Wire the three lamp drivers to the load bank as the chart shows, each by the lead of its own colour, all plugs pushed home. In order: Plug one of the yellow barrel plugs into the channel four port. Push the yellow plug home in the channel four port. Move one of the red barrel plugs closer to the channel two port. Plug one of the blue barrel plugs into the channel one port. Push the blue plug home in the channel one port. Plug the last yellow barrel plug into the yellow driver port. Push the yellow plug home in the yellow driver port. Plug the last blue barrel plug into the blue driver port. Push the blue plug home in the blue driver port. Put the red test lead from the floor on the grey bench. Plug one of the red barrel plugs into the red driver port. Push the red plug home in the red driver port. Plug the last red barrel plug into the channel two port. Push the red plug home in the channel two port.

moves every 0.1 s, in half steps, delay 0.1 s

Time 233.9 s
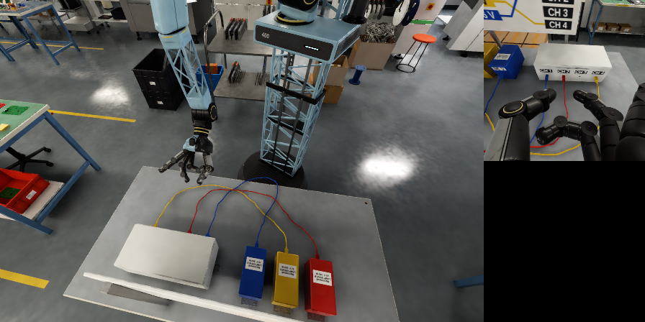C551 R447671368486558420402500518030t500473676i530627655m500527679r470475619e449515425

R503486513
R499494507
R499498502e503498497
hold
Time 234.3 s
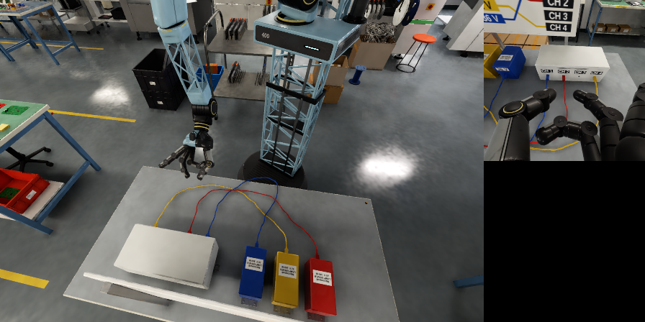C551 R448669370486558419402501517030t500473676i530627655m500527679r470475619e449514426

hold
hold
hold
Rt500497502i500498502m500503501r500501507
Rt500482506i500490508m500518504r500516535
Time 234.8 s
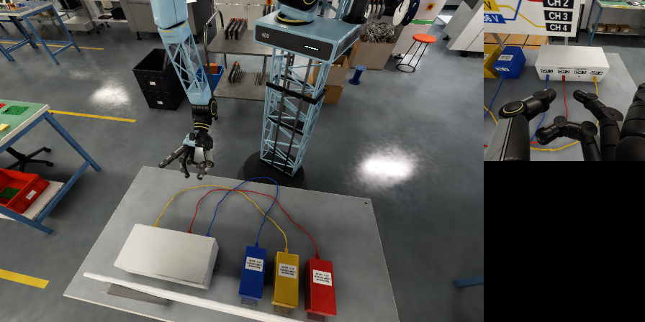C551 R448669369486558419401501517031t500473676i530627655m500527679r470475620e449514426

Rt500457506i500482514m500535504r500549559
Rt500442499i500474517m500552500r500602551
Rt500451494i500473515m500546495r500594525
Rt500469493r500558503
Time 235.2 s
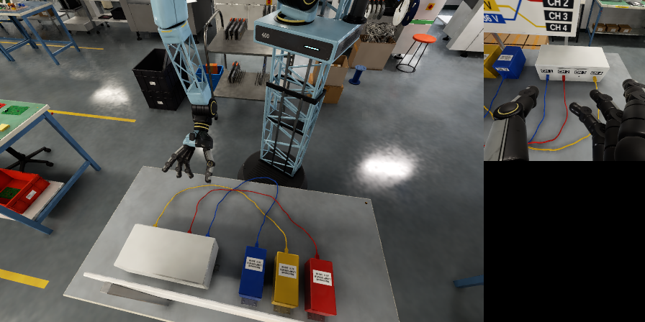C551 R448669369486558419401500517133t500421680i530600674m500578682r470561685e449514426

Rt500486496r500529494
Rt500494498r500515496
Rm500502500
hold
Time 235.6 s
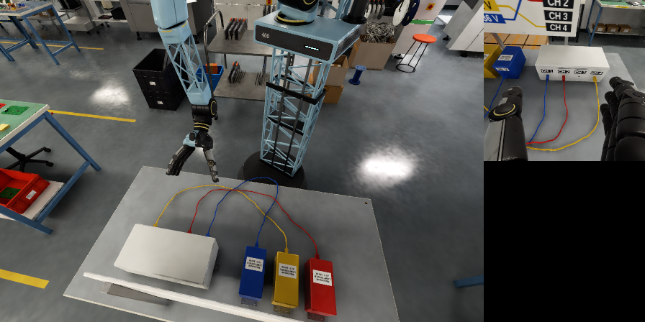C551 R448669369486558419401500517152t500408676i530591678m500591678r470590679e449514426

Rr500501499
hold
hold
hold
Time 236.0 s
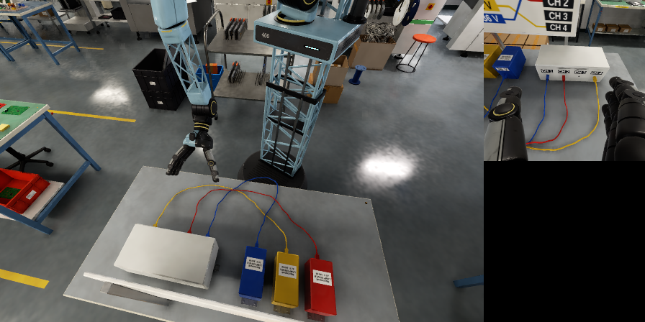C551 R448669369486558419401500517152t500407676i530591678m500591678r470590678e449514426

hold
hold
hold
hold
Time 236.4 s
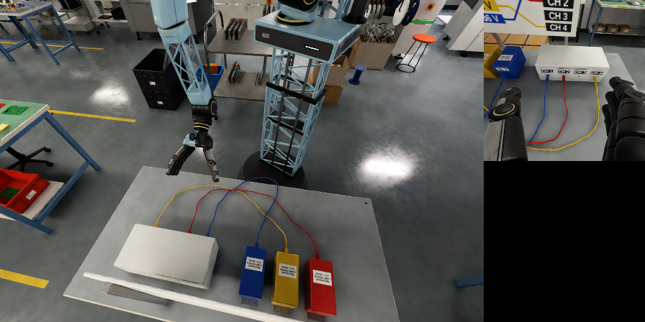C551 R448669369486558419401500517152t500407676i530591678m500591678r470590678e449514426

done
